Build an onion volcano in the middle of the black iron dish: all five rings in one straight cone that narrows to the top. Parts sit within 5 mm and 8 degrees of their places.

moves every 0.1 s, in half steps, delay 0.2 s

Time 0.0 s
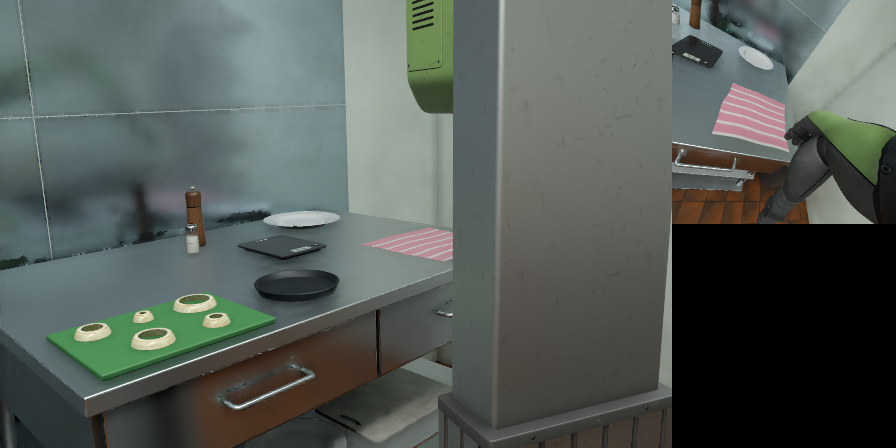C511 R617540613500600500467500594096t515488623i521606624m504606625r487607622e635440541

hold
B500500503
B501500510
B501500520
R496500501 B502500531
B503500541
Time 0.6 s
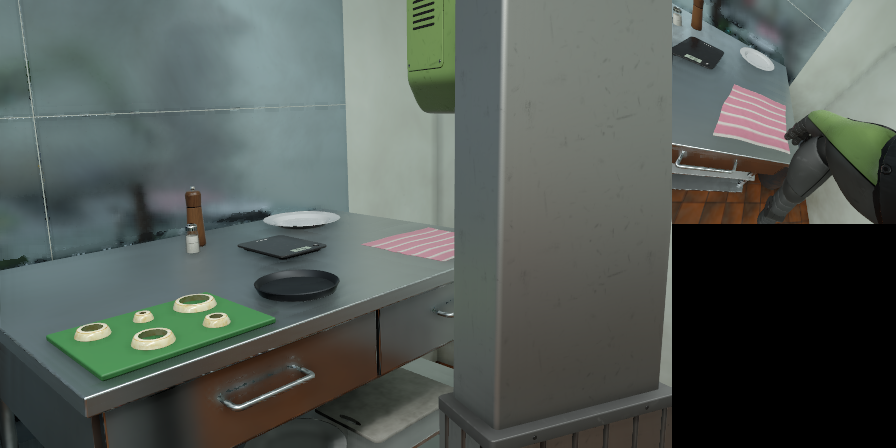C511 R614540614500600500465500594096t515488623i521606624m504606625r487607622e634440541

R494498501 B504500550
B504500557
R496500501 B504500564
B505500571
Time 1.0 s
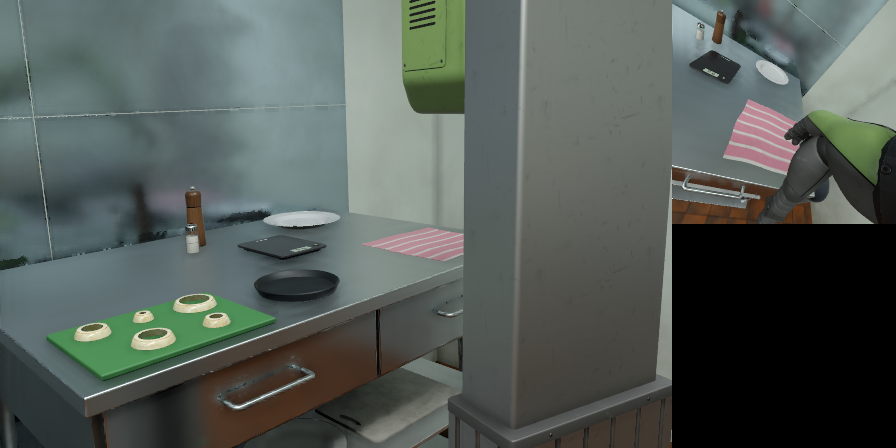C511 R592540622500600500454500589096t515488623i521606624m504606625r487607622e623440551

B505500577
B506500581
B506500583
R498498498 B506500585
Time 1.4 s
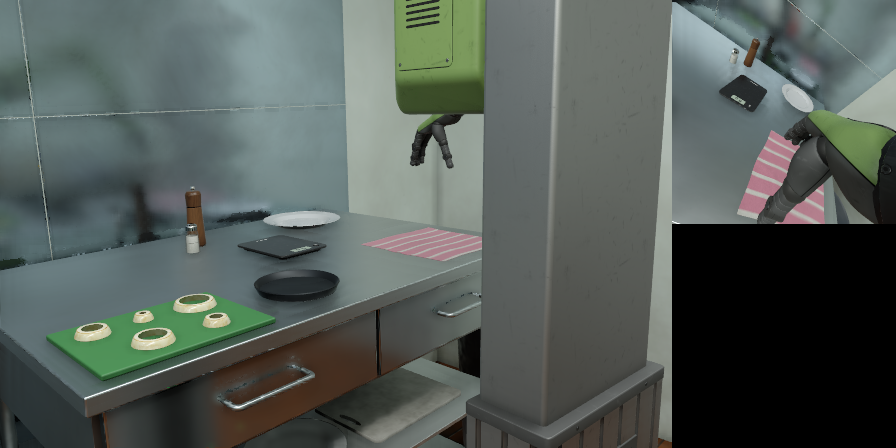C511 R553540628500600500436500577096t515488623i521606624m504606625r487607622e599440565

R498498498 B506501586
B506501585
B506500582
B505500578
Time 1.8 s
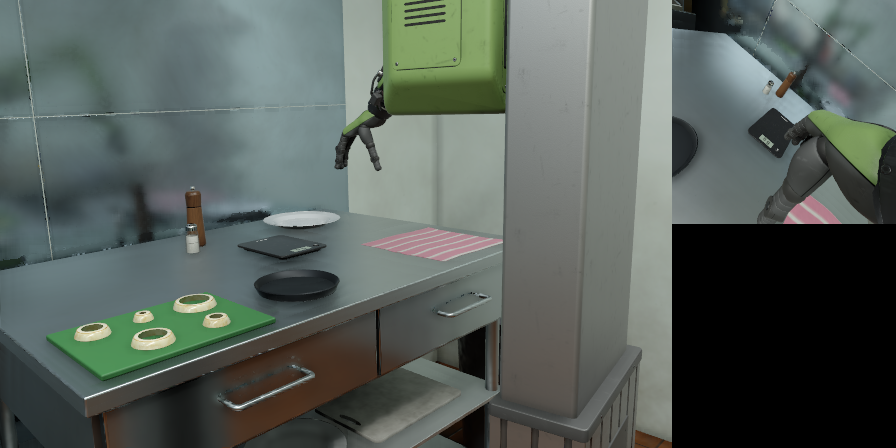C511 R507540625500600500420500559096t515488623i521606624m504606625r487607622e567440574

B505500573
B505500568
B505500560
R502500500 B504500553
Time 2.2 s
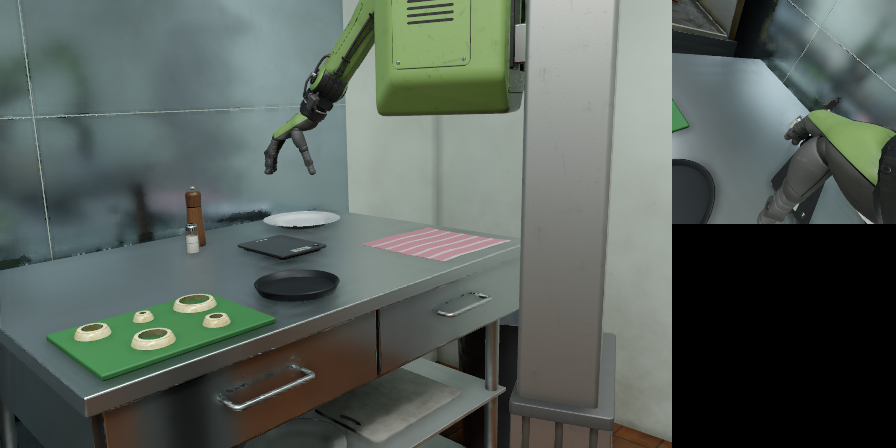C511 R468540613500600500409500540096t515488623i521606624m504606625r487607622e537440577

R502500502 B503500543
B502500535
B502500524
R504498499 B501500514
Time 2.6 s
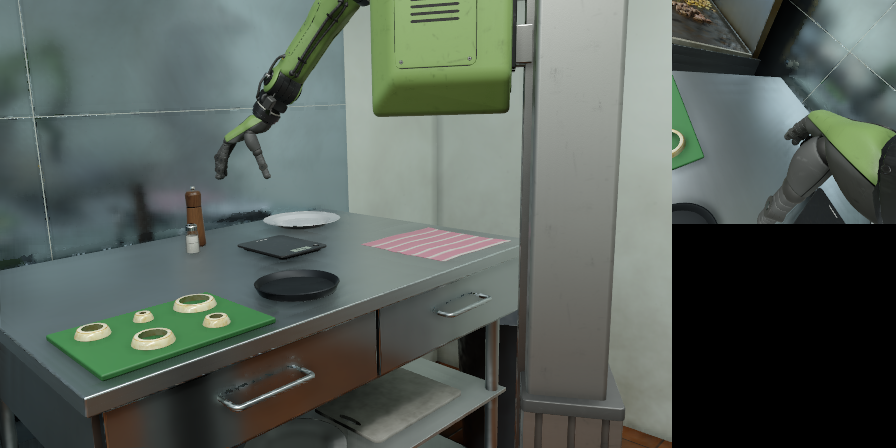C511 R444540601500600500404500527096t515488623i521606624m504606625r487607622e515440574

R504500501
hold
hold
hold
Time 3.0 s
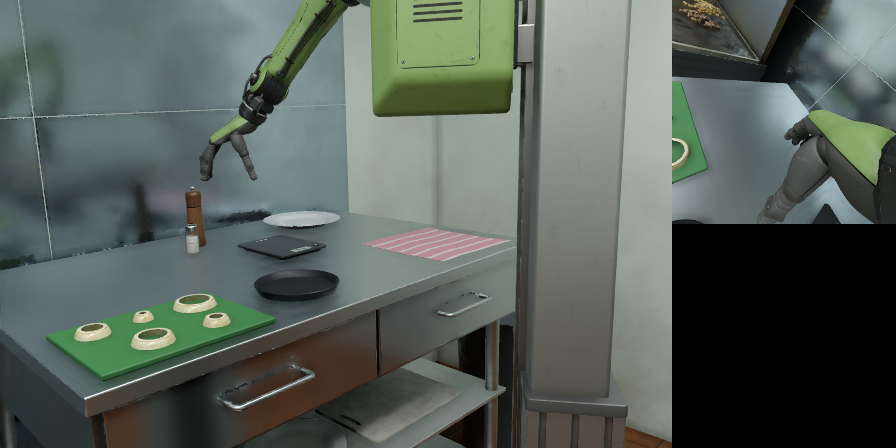C511 R438540597500600500403500523096t515488623i521606624m504606625r487607622e509440573

hold
hold
hold
Ri501500500r500495501
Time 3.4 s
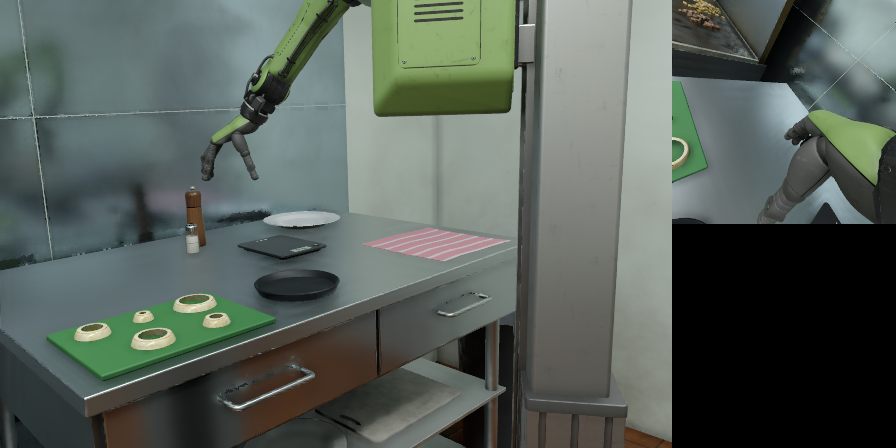C511 R439540597500600500403500523096t515488623i521606624m504606625r487607622e510440573

Rm501500500r500472499
Ri502500500m502500500r501440477
Rr502442452
Rr505468452
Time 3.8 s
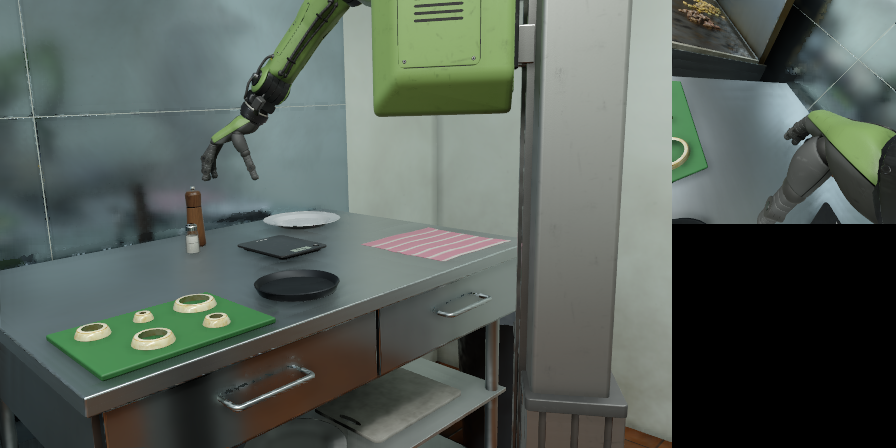C511 R439540597500600500403500523096t515488623i522605624m505606625r485573619e510440573

Rr502493468
Rr500499488
Rr500500495
R503502497500500502500t500501500i500497501m500499500r500500498
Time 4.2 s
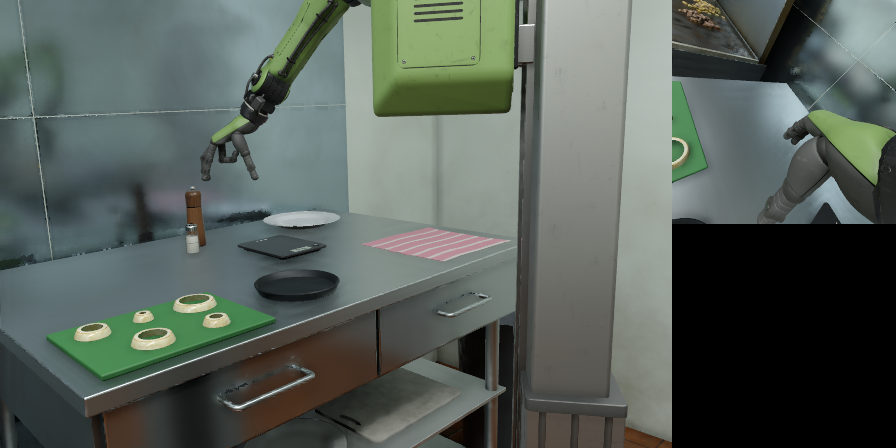C511 R439540597500600500403500523096t515488623i523606624m506606625r490541569e510440573

R513506493501502506500t500507502i500494502m500496501r500500498
R530514487503504512500t500502501i500498501m500499500r500500499
R550522477504506518500m500498500
R565528470505508523500
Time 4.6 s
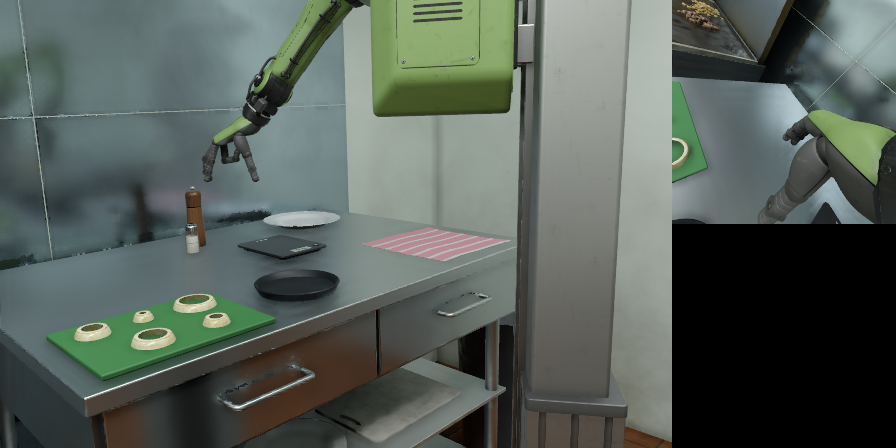C511 R440541596497600501403497524096t515491624i523602626m506604626r490540566e512440574

R566532463505510525500
R559532461507512523500
R548534459507512521500
R536534458506512517500
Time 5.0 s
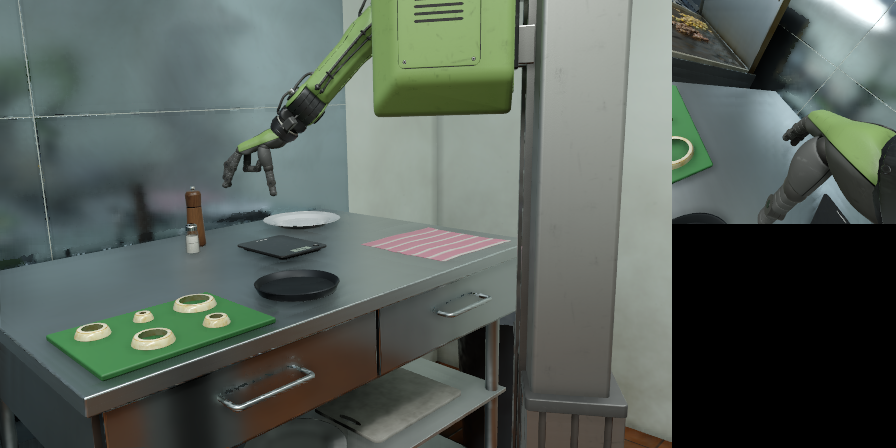C511 R452547590481598505407481530096t515490624i523603625m506603626r490540566e534451580

R526536458507512515500
R517536457507512513500
R507540456504512509500
R496540454504512507500
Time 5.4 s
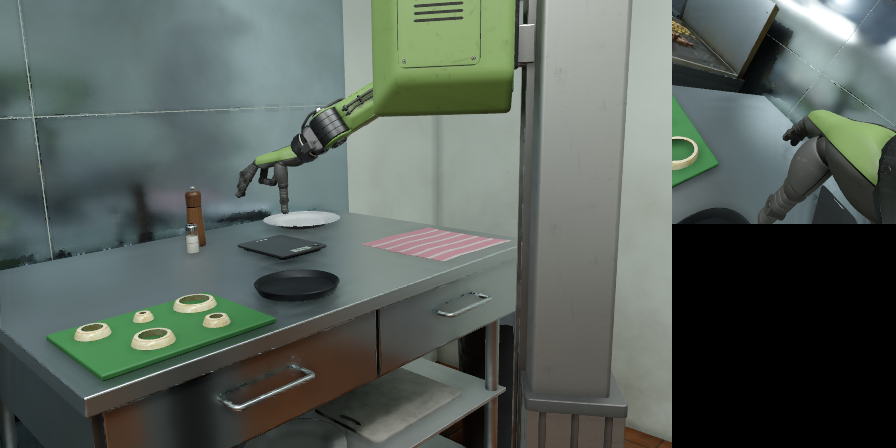C511 R459553582470595513413468537096t515490624i523603625m506603626r490540566e558478578

R485542450503514503500
R473544449502514500500
R458546446499512494500
R445548444496512489500
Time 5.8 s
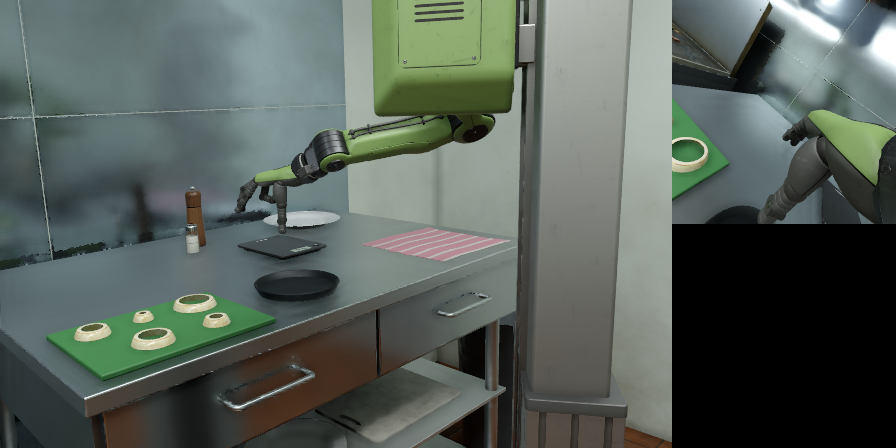C511 R457563571468593518419463545096t515490624i523603625m506603626r490540566e565518557

R432550443492510483500
R422554443487506478500
R417560446485502477500
R418562450482500475500
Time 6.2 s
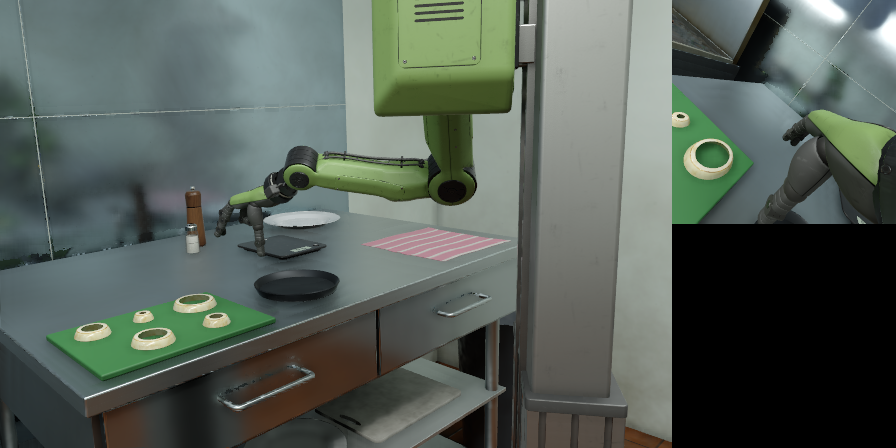C511 R444573560480597515419475552096t515490624i523603625m506603626r490540566e547541533

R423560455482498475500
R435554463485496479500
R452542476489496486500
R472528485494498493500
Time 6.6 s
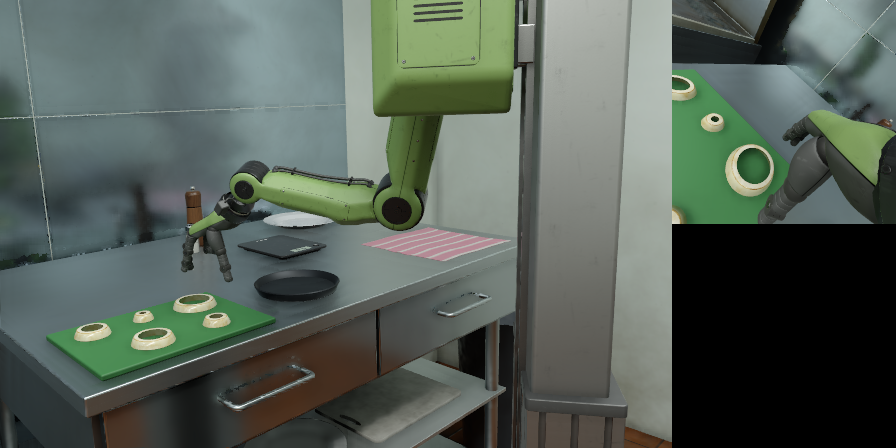C511 R430585551495600504416494553096t515490624i523603625m506603626r490540566e528545522

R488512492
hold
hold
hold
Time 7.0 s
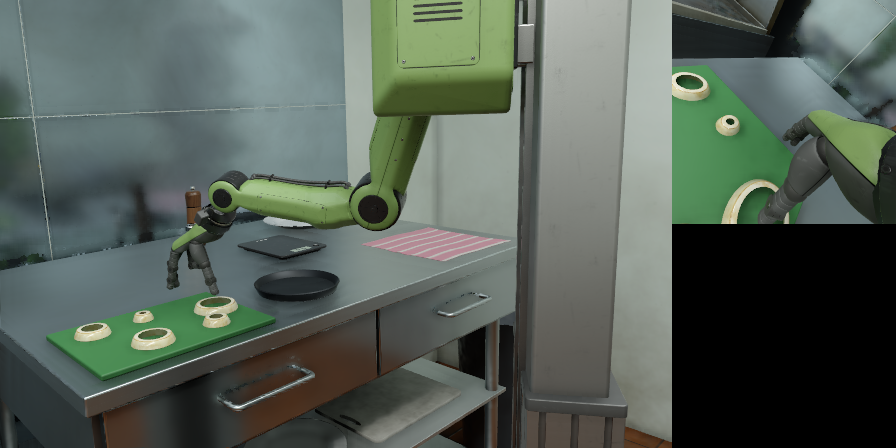C511 R424590548500600500415500552096t515490624i523603625m506603626r490540566e517544519

R513500495500500500500
R528500488
R547500480500498500500
R554504474
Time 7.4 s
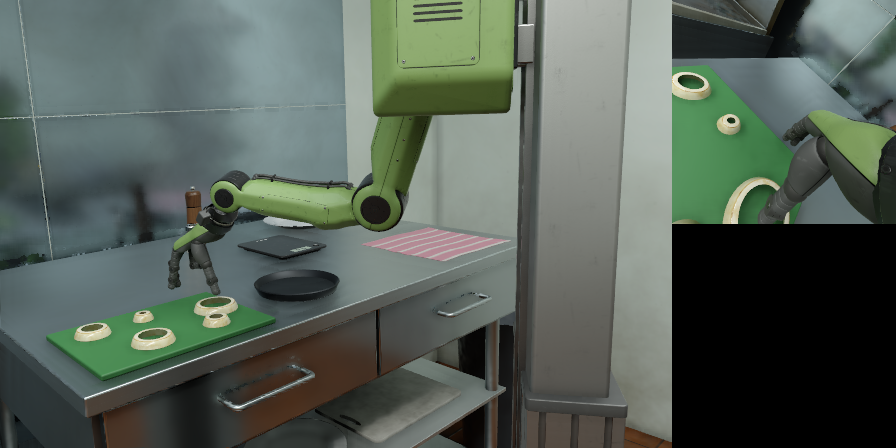C511 R426590547500600500415500552096t515490624i523603625m506603626r490540566e518545519

R544514478500498500500
R528526486500498500500
R511530494500498500500
R503528497500498500500t500506501i500498500m500496500
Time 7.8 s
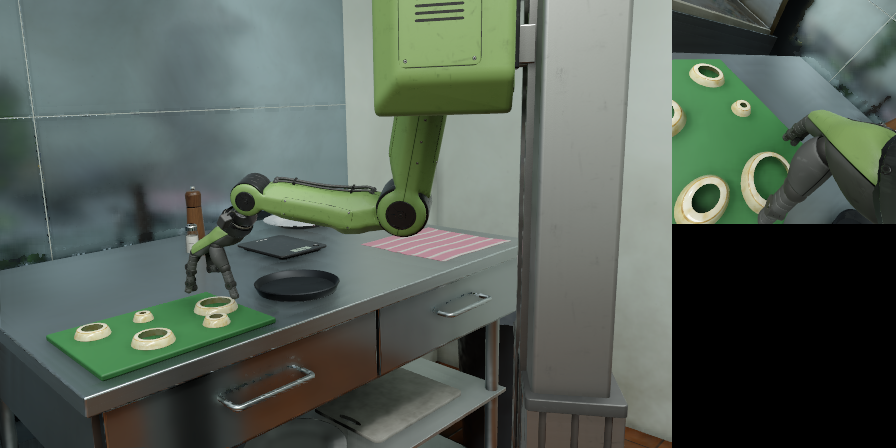C511 R436591543500600500414500551096t515490624i523603625m506603626r490540566e528547517

R500518498500498500500t500513501i500490500m500489500
R500510498t500513501m500489500
Rt500510500i501494499m501489500
Rt500499499i501493499m501495500
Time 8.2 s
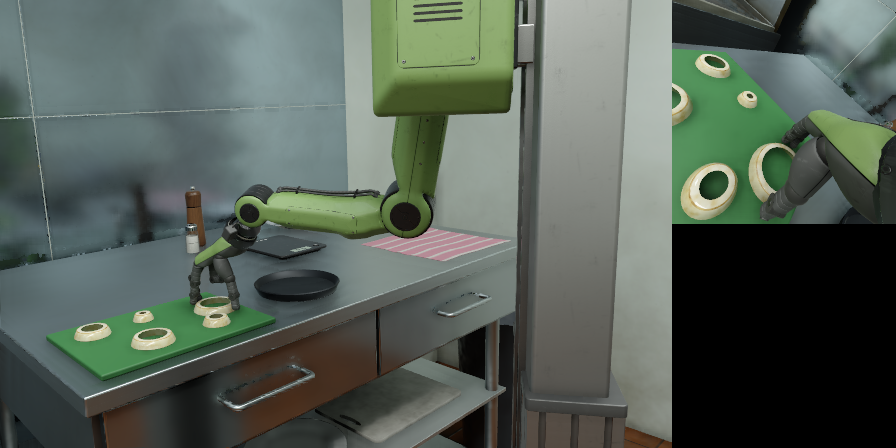C511 R436596542500600500413500549077t515501625i523593626m506594626r490540566e530547515

Rt500499500i500501500m500499500
Rt500505501i499500501m500499500r500500498
Rt501508501i499502500r500500497
Rt500508500i500497500m500498500r500500497
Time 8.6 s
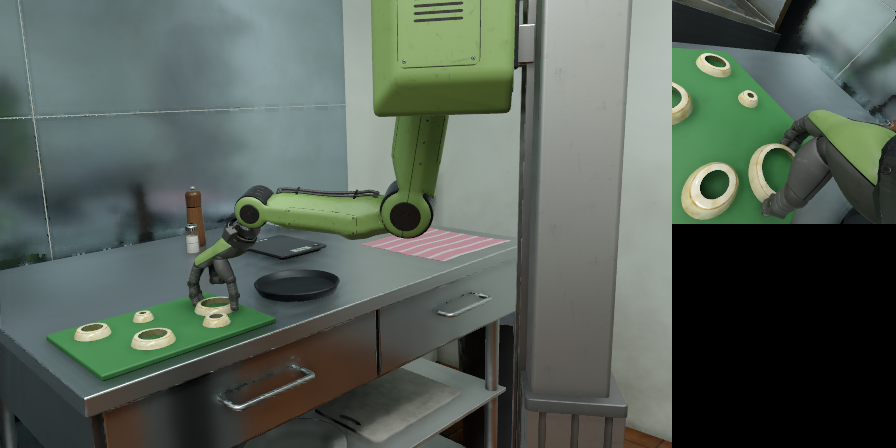C511 R436596542500600500413500549076t515500624i524592626m506591626r490540566e530547515

Rt500506500m500496500r500500497
Rt500504500r500500497
R500498500t500505500m500495499
R500486500r500501498
R503470503500502500500t500506500r500501498
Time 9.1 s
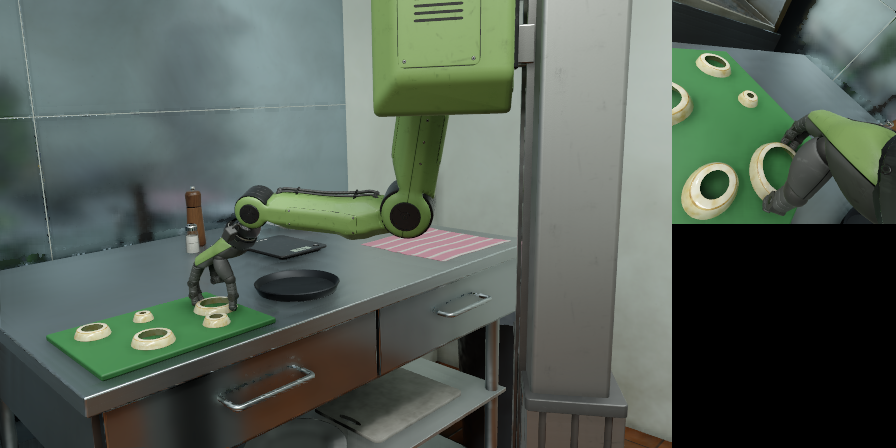C511 R436596542500600500413500550073t515503625i524592626m506591626r490540561e530547515

R513462514500508500500
R528462527500514500500
R550472544500524500500
R566484559500530500500
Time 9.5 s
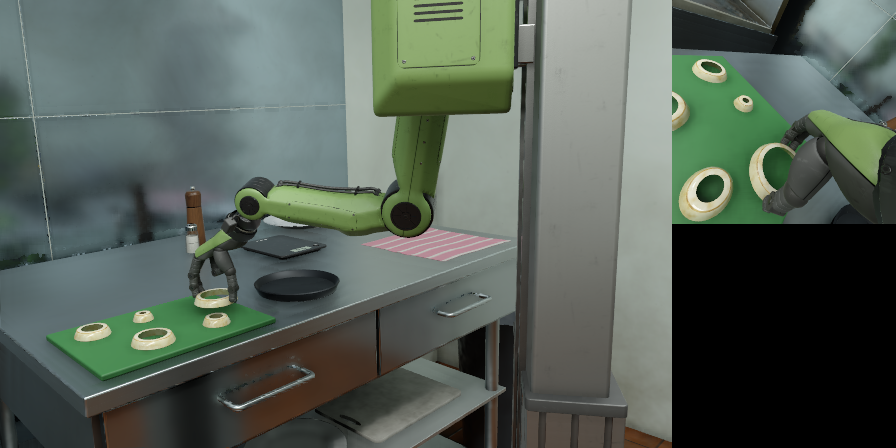C511 R437591544500600500414500552073t515503625i524591626m506591625r490541559e531547517

R574494568500534500500t500506500i500497500r500501500
R574498570500536498500
R572498566500538498500
R569498563500538500500
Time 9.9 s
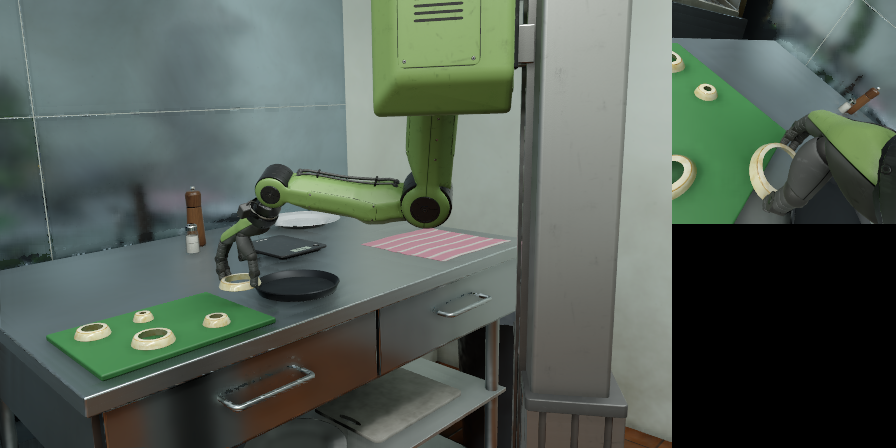C511 R450587555500600500426500567072t515504624i524591626m506591625r490542558e541544526

R564500558500536500500
R561504556500536500500
R556508553500536500500
R554514550500534498500
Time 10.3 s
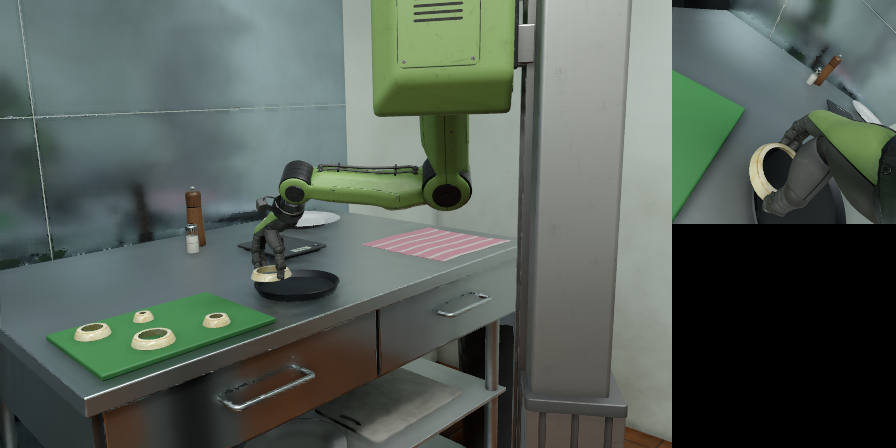C511 R464587567500600500447500585072t515503624i524591625m506591625r490542558e552539537

R539522537500520498500
R521524520
R510516508
hold
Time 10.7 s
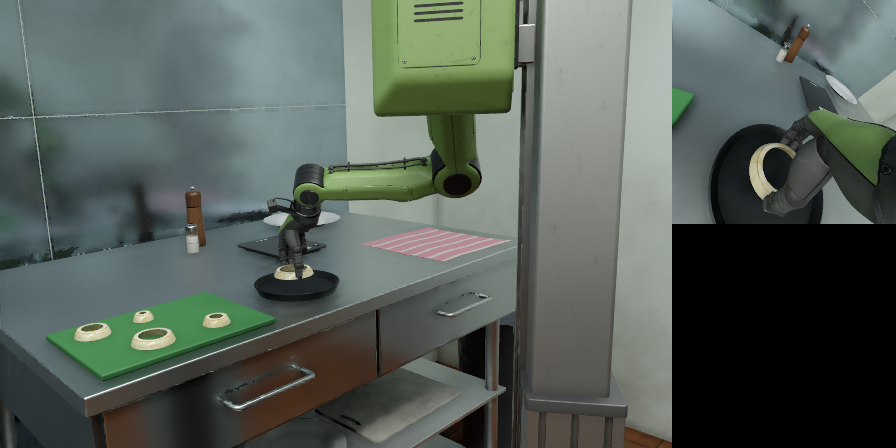C511 R474591577500600500466500594072t515503624i524591625m506591625r490542558e556534542

hold
hold
hold
R498510500500494500500
R498520500500490500500
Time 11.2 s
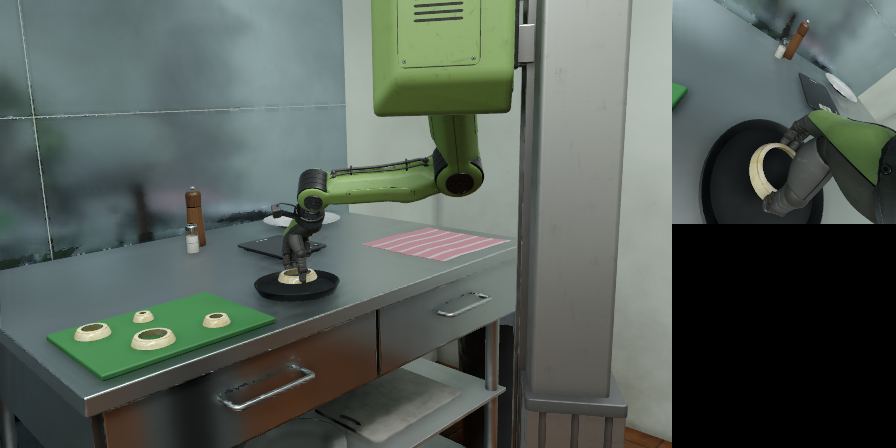C511 R476593578500600500466500594072t515503624i524591625m506591625r490542558e557534542

R500522500500490500500
R500518500500492500500
R500512500500494500500
R498508500500496500500t500505500i500498500
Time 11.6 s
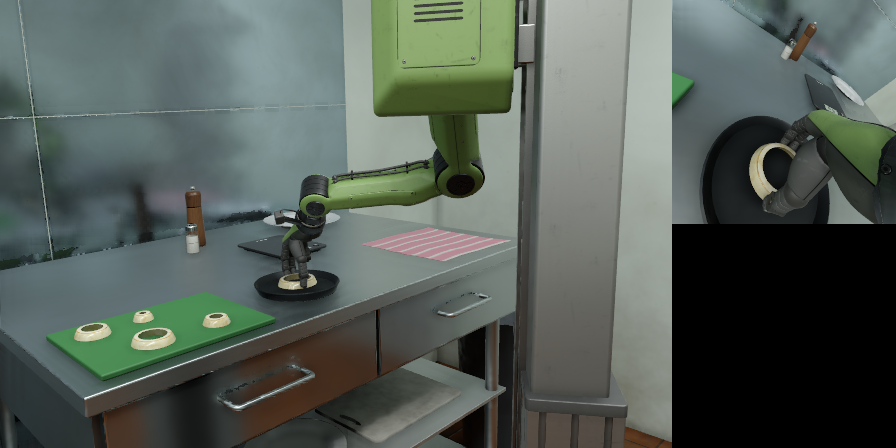C511 R475596578500600500461500592072t515504624i524591625m506591625r490542558e557534541

Rt500502500i500499500m500499500
R500500498t500499500i500501500m500501500
Rt500498500i500502500m500502500
Rt500497500i500504500m500504500
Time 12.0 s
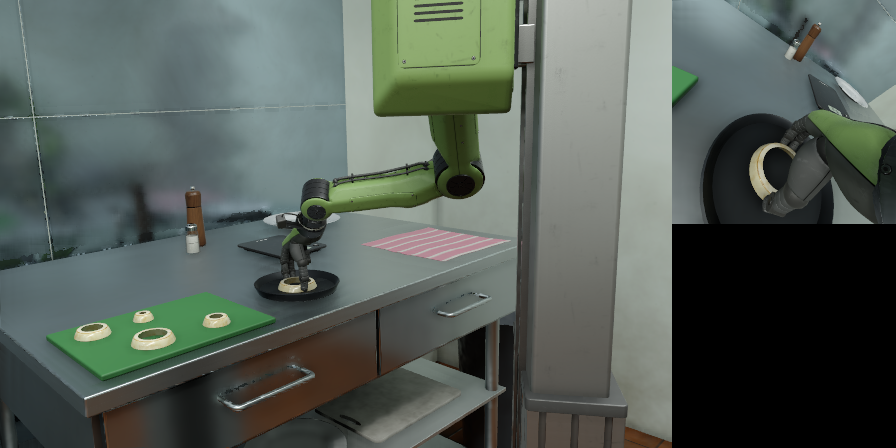C511 R475598578500600500459500591073t515503624i524591625m506591625r490542558e557535541

Rt500496500i500505500m500505500
Rt500495500m500505500r500499503
Rr500499505
Rr500499505
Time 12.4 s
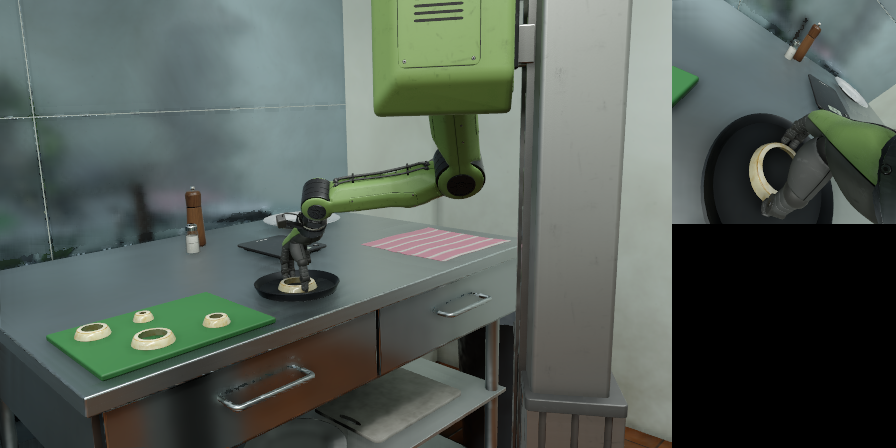C511 R475598578500600500459500591082t515499624i524596625m506596625r490542559e558535541

Rr500499504
Rr500499503
hold
hold
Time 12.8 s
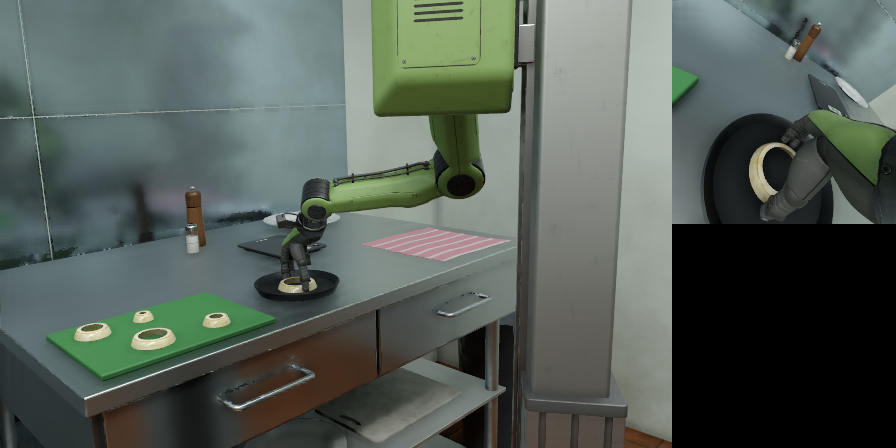C511 R475598578500600500459500591086t515496624i524597625m507598625r490540565e558535541

R500484500500506500500
R498468498500512500500
R489458488
R480458474500498500500
R468466456500482500500
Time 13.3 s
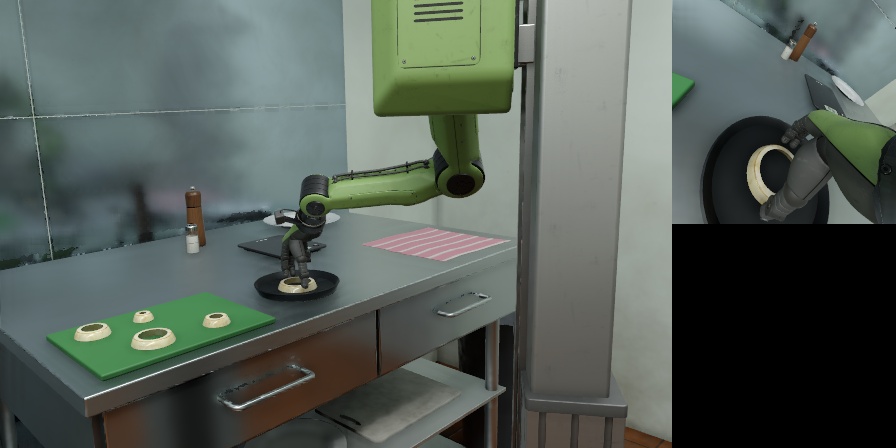C511 R475594578500600500463500593086t515496624i524597625m506598625r490540566e557534542

R457478444500468500500
R452490437500462500500
R449496435500462500500
R449500433500462500500
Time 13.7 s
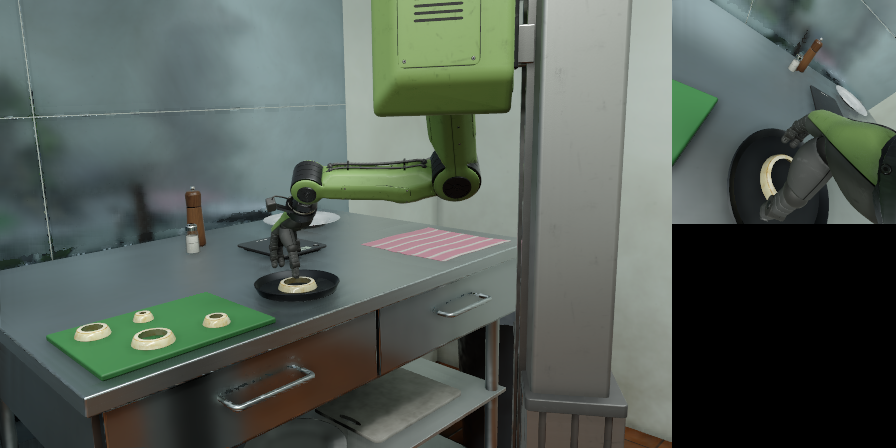C511 R469588570500600500453500588086t515496624i524597625m506598625r490540566e555536539

R446500430500464500500
R445502424500464500500
R442502418500464500500
R437500417500464500500
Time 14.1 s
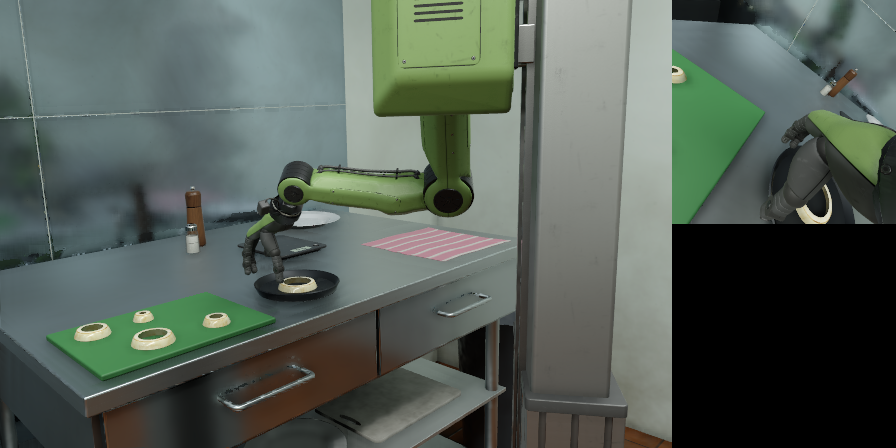C511 R459587557500600500431500572086t515496624i524597625m506598625r490540566e549542530

R435500416500464502500
R434502414500464502500
R436500411500464500500
R436498411500464500500
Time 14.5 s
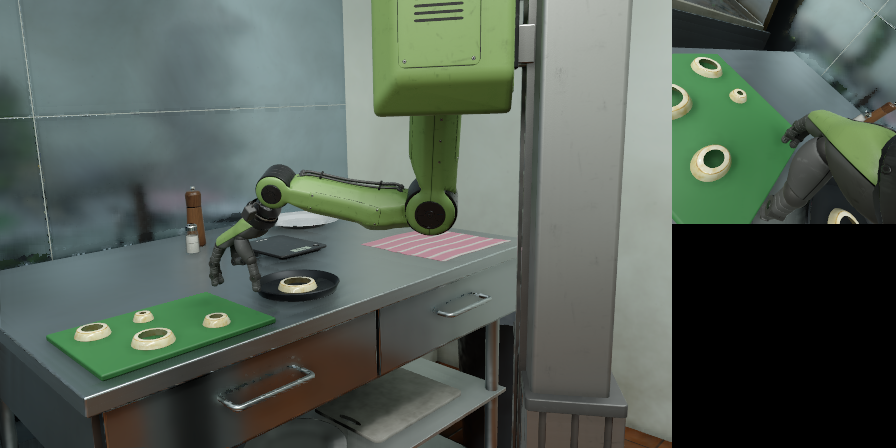C511 R446587541500600500415500552086t515496624i524597625m506598625r490540566e539548517

R434500412500466500500
R434502412500466500500
R434500412500468500500
R439502417500470500500
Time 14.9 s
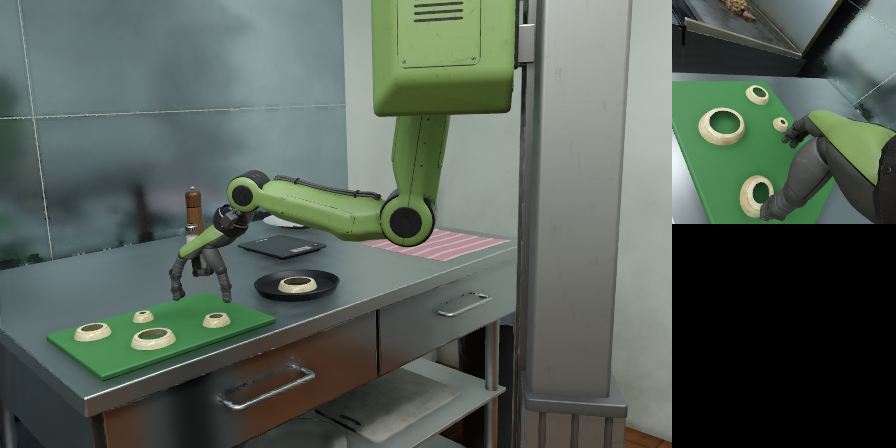C511 R432587523500600500404500529086t515496624i524597625m506598625r490540566e527549503

R445504426500474500500
R462510445500480500500
R476512464500488500500
R488510482
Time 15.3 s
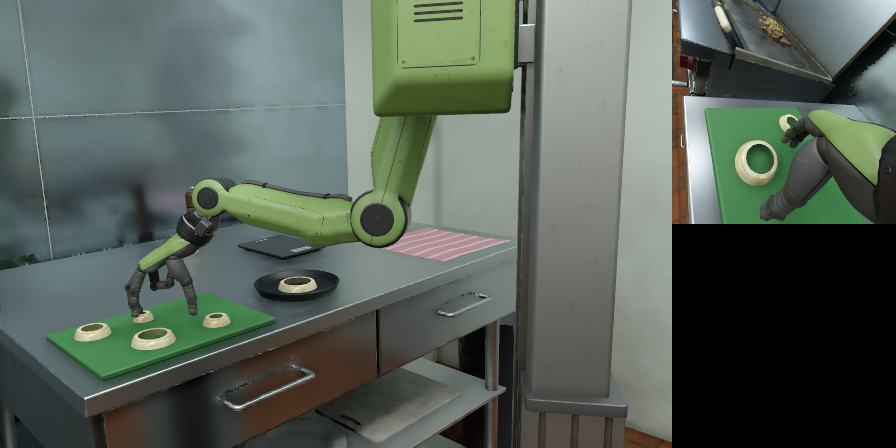C511 R420588506500600500400500507086t515496624i524597625m506598625r490540566e515547492

hold
hold
hold
R502514498
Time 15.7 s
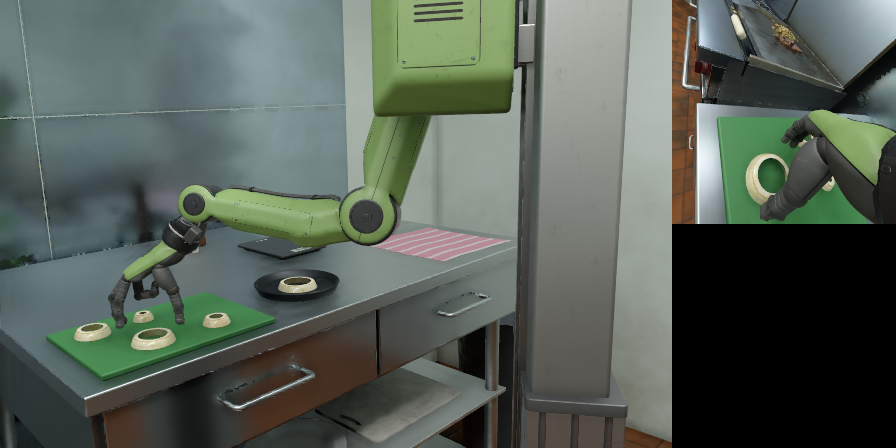C511 R416590502500600500400500501086t515496624i524597625m506598625r490540566e512546490

R502526498
R502530500500502500500
R500526502t500505500i500496500m500495500
R502518500t500513500i500488500m500487500
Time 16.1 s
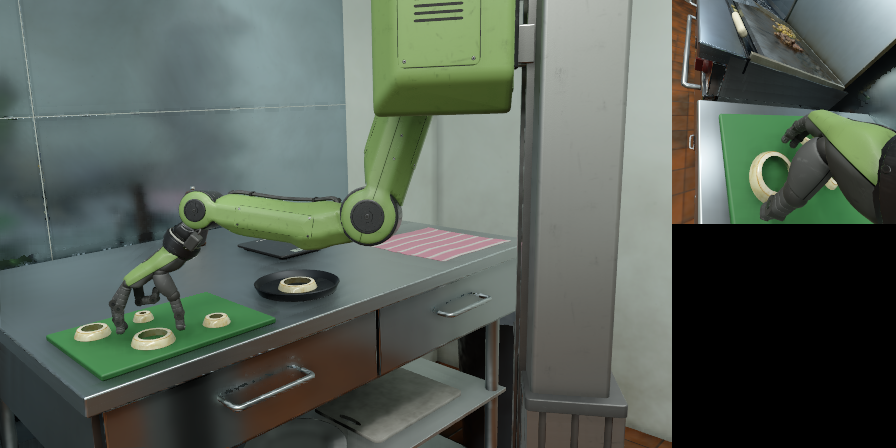C511 R416594501500600500400500502086t515496624i524597625m506598625r490540566e512546490

R500510500t500513500i500488500
Rt500512500i500489500m500488500
Rt500504500i500499500m500498500
Rt500506500i500499500m500498500r500500497
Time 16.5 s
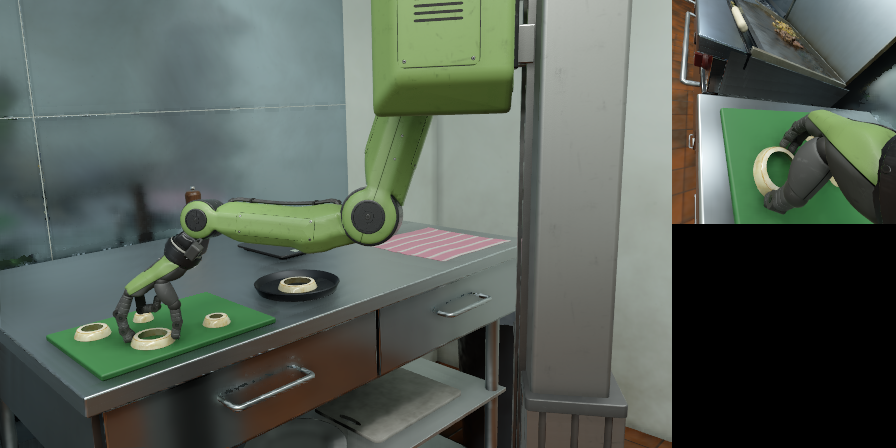C511 R417596502500600500400500502063t515508624i524585625m506586625r490540566e513546490

Rm500499500
Rt500506500i500497500m500497500r500500497
Rt500506500m500496500r500500497
hold
Rr500501498
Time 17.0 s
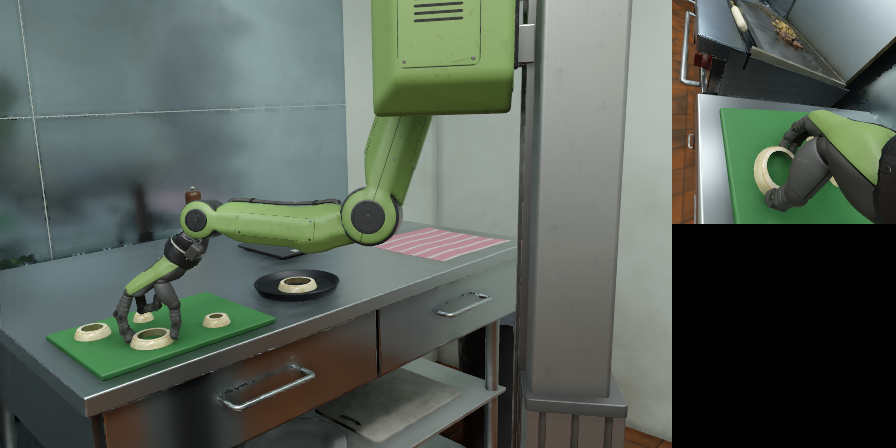C511 R416596502500600500400500502061t515509624i524585626m506585625r490540563e512546490

R500498500
R500486500
R502472502t500506500i499497500r500501499
R511462514500504500500
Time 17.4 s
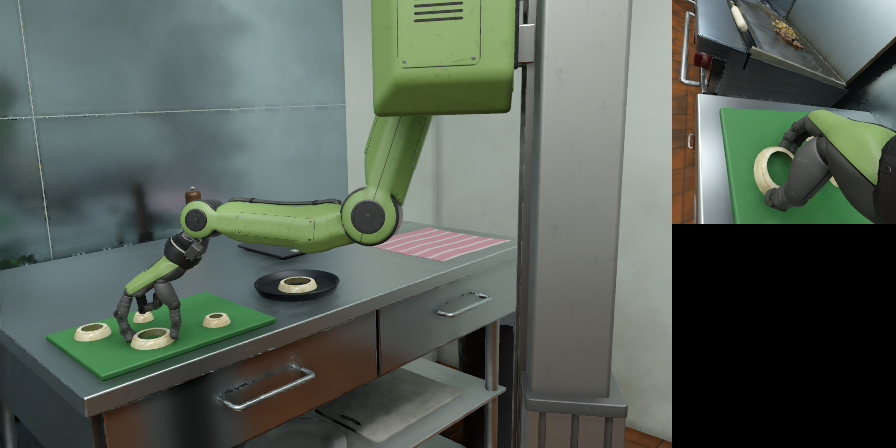C511 R416596502500600500400500502060t515509624i524584626m507585625r490541560e512546490

R525462531500510500500
R543472556500520500500
R554482572500528500500
R563492583500532500500
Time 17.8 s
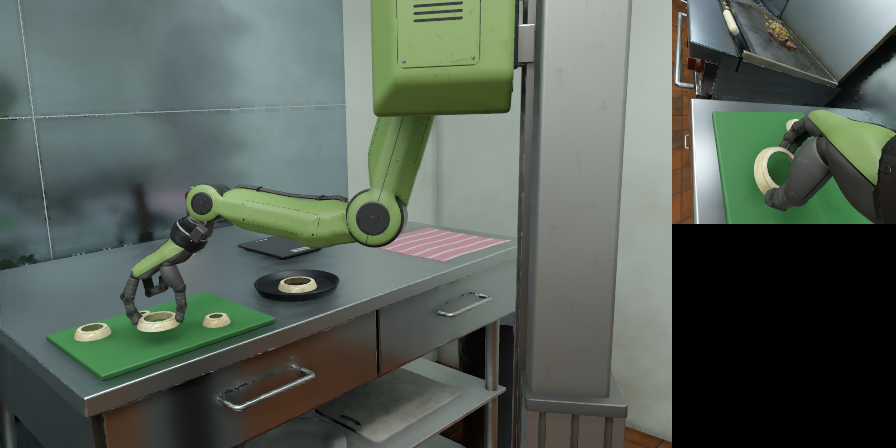C511 R420589506500600500400500507060t515510624i523584626m506585625r490542559e515547491

R566496586500532500500
R566500588500534500500
R564500589500534500500
R564500589500536498500
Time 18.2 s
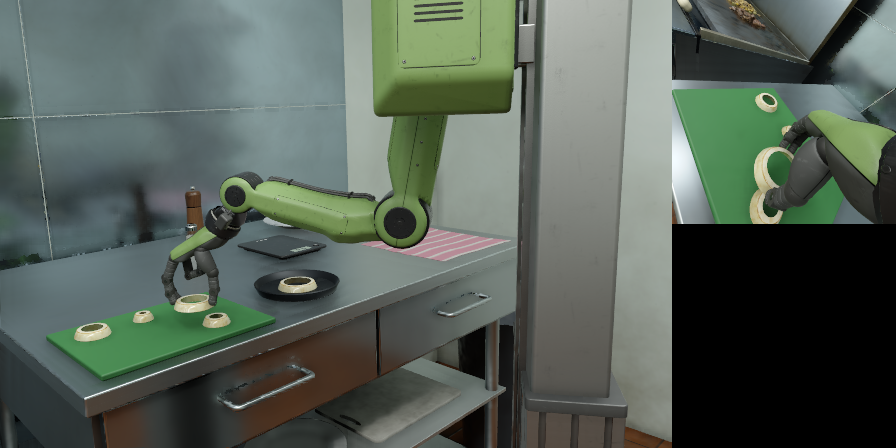C511 R433587523499600500404499529060t515510624i523584626m506585626r490542559e526549501

R566498588500536498500
R566498586500536500500
R563498585500536500500
R560498581500536500500
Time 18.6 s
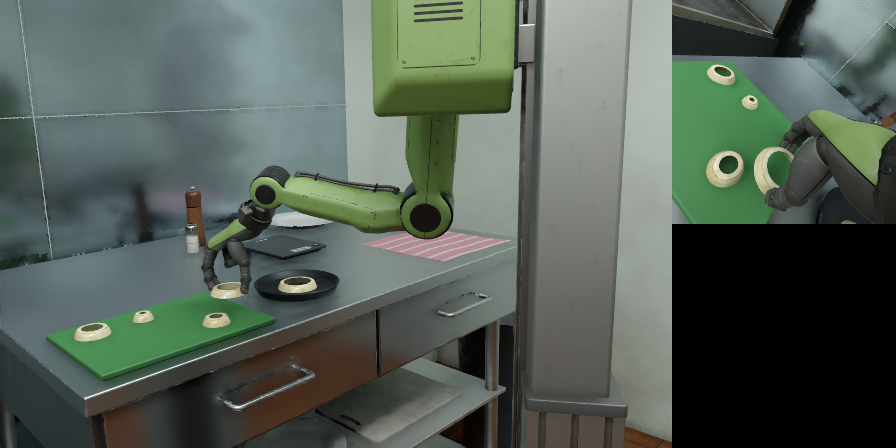C511 R446587540500600500415500553060t515510624i523584626m506584626r490542559e538548515

R558498580500538500500
R555498574500538500500
R552498571500536498500
R549498565500536498500
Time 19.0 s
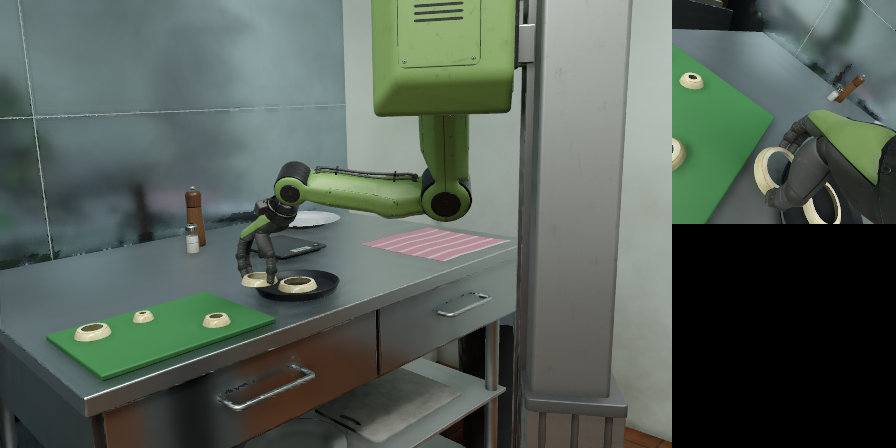C511 R459587557499600500432500573059t515510624i523584626m506584626r490542559e549543528

R546500562500538500500
R544502560500538500500
R543504556500538498500
R532508544500530498500
